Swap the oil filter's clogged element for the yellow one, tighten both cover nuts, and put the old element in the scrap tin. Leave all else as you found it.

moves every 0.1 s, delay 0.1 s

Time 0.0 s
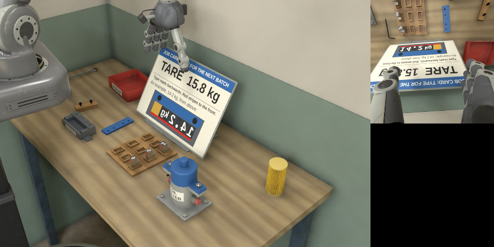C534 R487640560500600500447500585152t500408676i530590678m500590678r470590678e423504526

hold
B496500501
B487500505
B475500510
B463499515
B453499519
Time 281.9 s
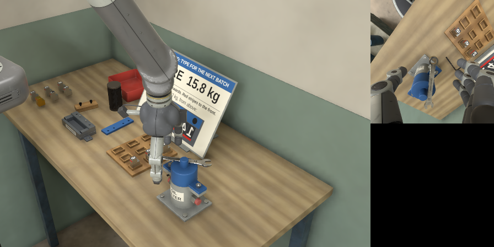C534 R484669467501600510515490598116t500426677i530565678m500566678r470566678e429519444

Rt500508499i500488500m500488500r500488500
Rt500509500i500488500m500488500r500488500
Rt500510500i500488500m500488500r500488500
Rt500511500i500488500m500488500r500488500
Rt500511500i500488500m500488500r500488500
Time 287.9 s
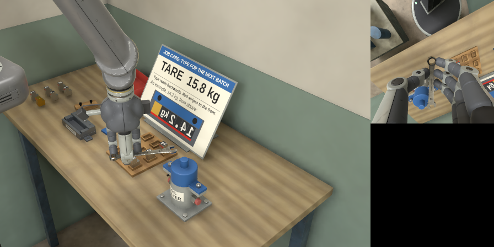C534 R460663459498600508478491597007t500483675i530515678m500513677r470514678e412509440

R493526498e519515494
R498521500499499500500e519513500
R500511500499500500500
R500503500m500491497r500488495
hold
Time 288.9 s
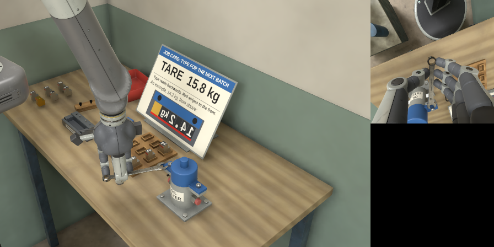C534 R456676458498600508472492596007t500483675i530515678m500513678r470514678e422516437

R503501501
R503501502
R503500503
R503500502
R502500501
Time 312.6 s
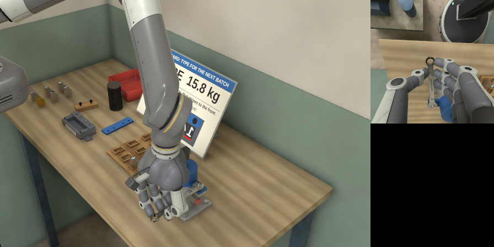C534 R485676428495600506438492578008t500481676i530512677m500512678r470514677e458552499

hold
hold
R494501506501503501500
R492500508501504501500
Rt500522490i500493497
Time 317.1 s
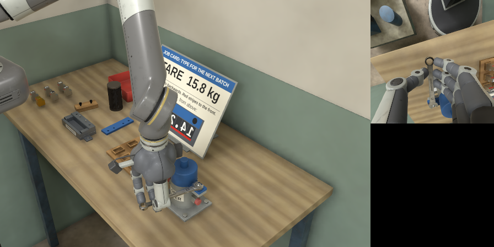C534 R480676435497600508464492593008t500479676i530510677m500511677r470514677e455552507

Ri500495498
R495501509501501500500
hold
hold
R498502502501494501500t500525489
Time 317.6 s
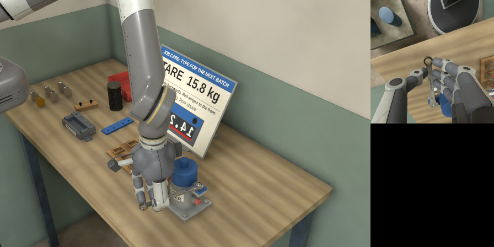C534 R480676435497600507466492594008t500478677i530508676m500509676r470513678e455552508

R501502495501487501500
R505501490501483501500i500494497
R507500488501483501500t500523490i500491496m500492496
R503500494500493500500t500521491i500488495r500492496
R498500502500502500500i500487495
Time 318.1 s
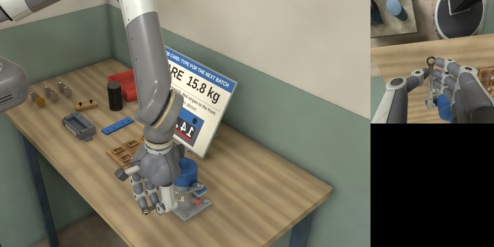C534 R482677432494600508446490584007t500481676i530513677m500511677r470512678e457552502

R496499503500504500500
R497499499
R498500498
R498500498
R498500499
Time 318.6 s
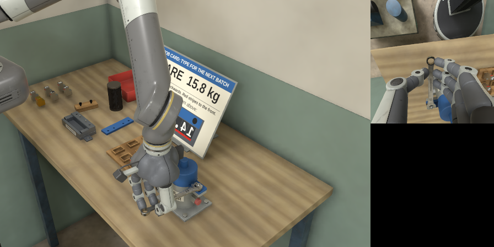C534 R481677431494600508449490585007t500481676i530513677m500511677r470513677e457552502

hold
hold
hold
R497499499500502500500
R494499498500504500500
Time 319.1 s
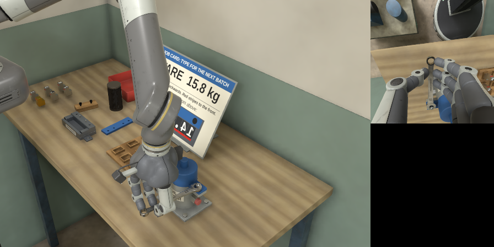C534 R481677431494600508449490586007t500481676i530513677m500511677r470513677e457552502

R493497496
R494494495
R497484496
R499475499
R498470503500499500500t500520492i500487494m500490496r500491497
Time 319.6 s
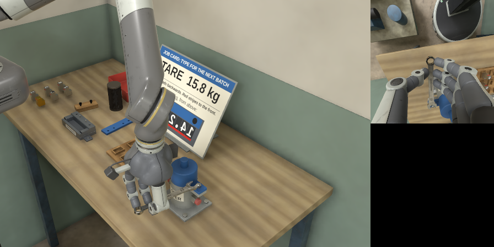C534 R478672429495600508452491587007t500481676i530512677m500511677r470513677e456549501

R497470507501497499500
R495475516501493499500
R491482526501489499500
R487489537501484498500e474473519
R483494546502480497500
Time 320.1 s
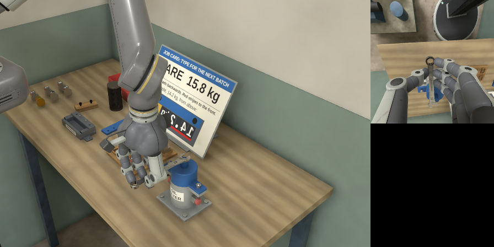C534 R475659438496600508440491580007t500481676i530511676m500511677r470514678e447537507

R481498550502478496500
R482499550501478496500
R482500550501478497500
R482500550501478497500
R482500550500478496500
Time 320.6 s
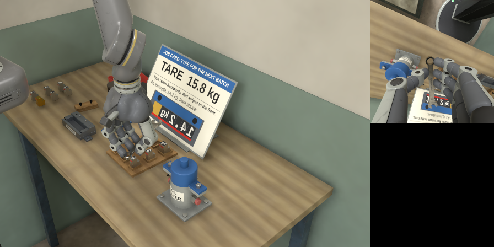C534 R465658466500600509412495547007t500481676i530511676m500511677r470514678e429522519

R482500550500479496500
R481500550500479497500e463481508
R481499550500478497500
R482499550500478497500
R482500550499479497500
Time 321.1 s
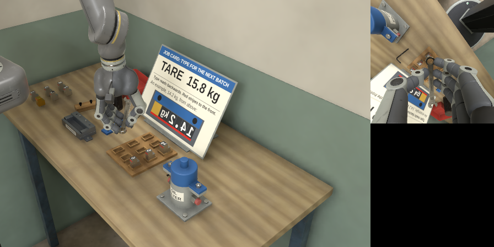C534 R455658494503600509400503507007t500481676i530511676m500511677r470514678e408512526

R482500551499478497500
R482500551499478497500
R482500550499478497500
R482500550498478497500
R482499550498478497500
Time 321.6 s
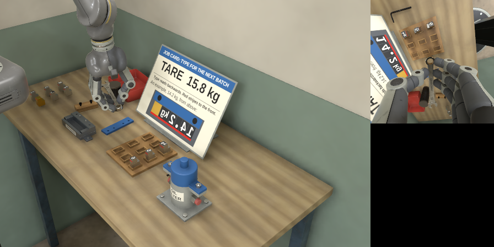C534 R445658523506600507407508464007t500481676i530511676m500511677r470514678e389508530

R481499551498479497500
R482500550498479497500
R482500550497478498500
R482500550497478499500
R483500546498480499500
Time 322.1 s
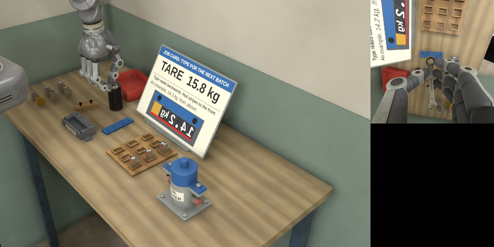C534 R435658551509600504431509428007t500481676i530511676m500511677r470514678e372510537

R490499528499488499500
R497499509500496500500
hold
hold
hold
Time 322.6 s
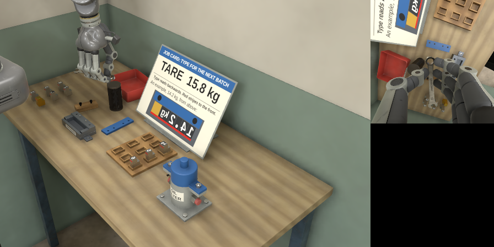C534 R432658561509600503443508418007t500481676i530511676m500511677r470514678e366513540

hold
R493500521498490499500
R485500543496481499500
R481500553496478499500
R481500552496478500500
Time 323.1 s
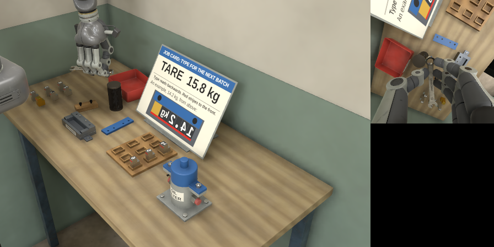C534 R428658574509600501459505409007t500481676i530511676m500511677r470514678e362515543

R482500549496478500500
R483500550497478500500
R481500551497478501500
R482500551497478501500
R483500550497478501500
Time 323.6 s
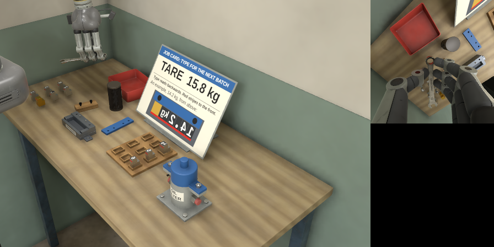C534 R418658602509600497501497400007t500481676i530511676m500511677r470514678e356525552

R482500550497478502500
R482502549497479503500
R483505549498479502500
R486509544498481502500
R487512537498483502500
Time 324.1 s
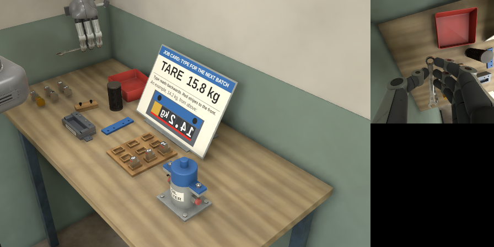C534 R409659628508599494538491408007t500481676i530511676m500511677r470514678e358538561

R490513528500487502500
R493513521500491502500t500519493i500487494r500490496
R495514515500494501500
R496516513500495501500
R497518510500496501500
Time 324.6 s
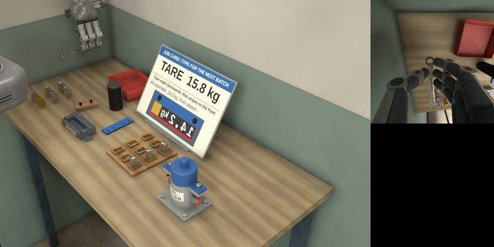C534 R403668643507599492559490420007t500480677i530511676m500511677r470514678e362552569

R498520507501497501500
R498521504501498501500
R499520502
R500521501500499500500
R501521500
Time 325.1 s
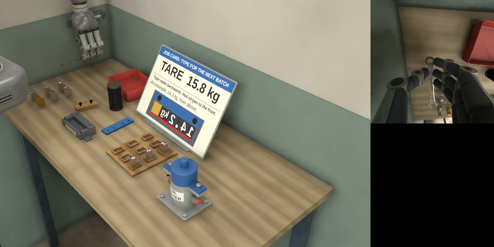C534 R402679647506600493563490423007t500480677i530511676m500511677r470514678e364561572

R500521499
R500521499
R500521500
R500521500
R500520500
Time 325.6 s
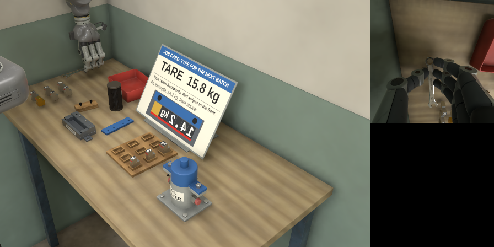C534 R403691646506600492563490423007t500480677i530511676m500511677r470514678e366570574

R500518499
R500510500
hold
Rt500522490i500493498m500493497
hold
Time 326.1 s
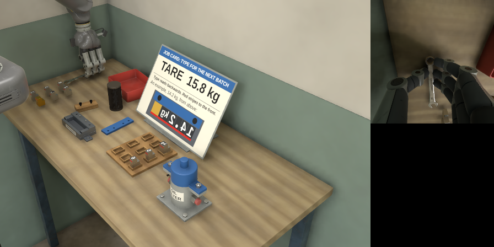C534 R402697646506600493563491423007t500481676i530511676m500511677r470514678e366575575

Rt500517493i500494498m500494498r500493497
Rt500505498i500497498m500497499r500497499
Rt500498501i500499499m500499500r500501500
Rt500497501i500500499m500501500r500502500
Rt500496500i500501499m500502499r500503499
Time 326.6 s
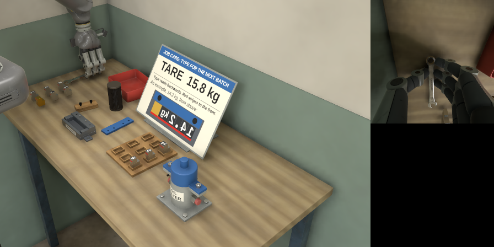C534 R402697646506600493563491423009t500480676i530514677m500513677r470516678e366574575

Rt500494500i500503499m500503499r500504499
Rt500494500i500506500m500507500r500505500
Rt500494501i500506502m500507501
R500499500t500494501m500505501
R500491500
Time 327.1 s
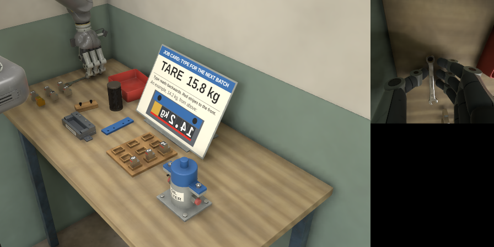C534 R403697646506600493563491423019t500477675i530520677m500520677r470521678e367575575

R500480499t500496501
R501472498t500501500
R502471495t500498500i500504500m500504500r500504500
R505476490t500499500
R508482484i500504500
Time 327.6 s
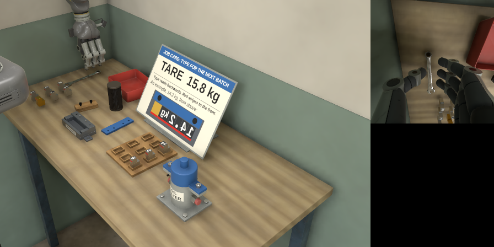C534 R403685645506600493563491423027t500473676i530523678m500523678r470523678e365566573

R513487476i500502500
R516490470
R517492469
R516493470
R512495476
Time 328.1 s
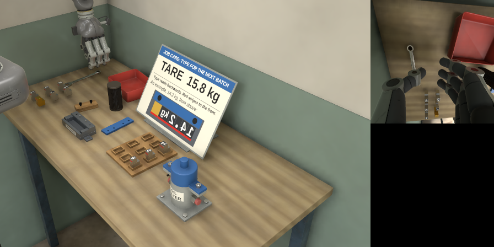C534 R411679630506600493563491423029t500473676i530526678m500525678r470525678e366551569

R508496484
R504498492
hold
hold
hold
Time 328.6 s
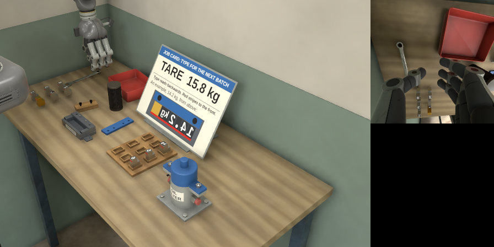C534 R414677624506600493563491423029t500473676i530526678m500525678r470525678e367546566

Rt500499500i500501500m500501501r500501501
Rt500490503i500514503m500510503r500515504
Rt500471507i500539506m500530506r500539506
R500500499t500448504i500571495m500550503r500570495
Rt500446497i500573483m500551497r500572482
Rt500463494m500536494r500549481
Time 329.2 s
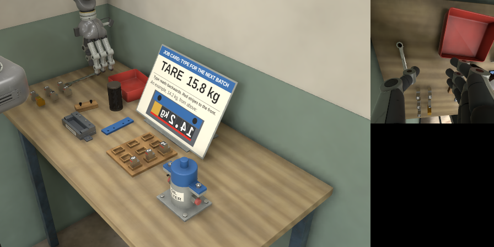C534 R414678624506600493563490423085t500447683i530566684m500555684r470566684e367546566

Rt500480494i500523486
Rt500489496i500510492r500515489
Ri500509493r500512490
R501498500t500502499i500509492m500497500
R501489500t500512500m500488500
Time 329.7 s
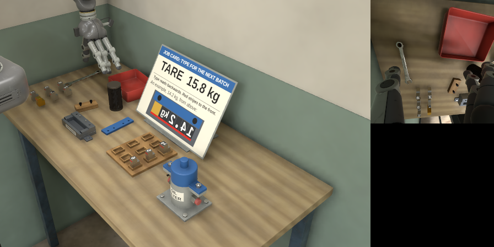C534 R414678624506600493563490423152t500407676i530619662m500590678r470620660e367546566

R501479499r500502499
R502478494499500498500t500509499m500490499
R505483488498500495500t500507499m500490499
R509489477497500490500t500507499m500489499
R514494467498500485500t500507499m500489500
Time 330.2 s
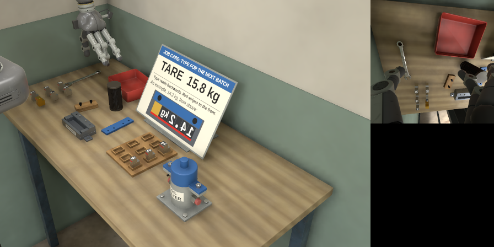C534 R415669621510599492563487423129t500421677i530624657m500574678r470625656e364540563

R517498458503499481500t500507499m500488500
R519500454508498480500t500508500m500487500
R517500458511498483500t500508500m500488500
R515500465513497487500t500509500m500488500
R514501468514497489500t500509500m500488494
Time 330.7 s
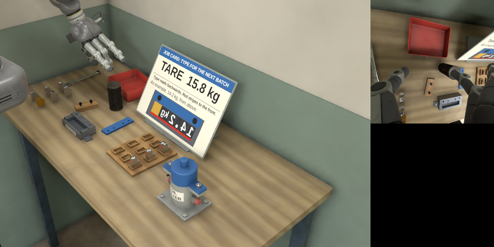C534 R424667600540592501558476423100t500432676i530624657m500555678r470625657e346532555

R513501470515497492500t500509500m500493498
R512501473515497494500t500510500m500495495
R512501475515497496500t500510500e534485497
R510503478514496498500t500510499e539491500
R507505482513496500500t500511493e540498504
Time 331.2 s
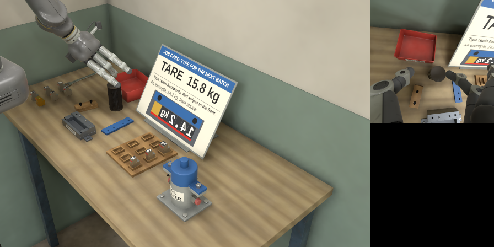C534 R432667585551581528560490421074t500445676i530624657m500542672r470625657e354523550

R505509489509497501500t500503500i500499501m500494499r500499501e529505508
R502513496t500501500i500501500m500501500r500499500e515511511
R500510499t500504499i500500501m500496499e506509508
R500504500t500512497i500494505m500489497r500497503
Rt500516496i500492507m500482495r500495504
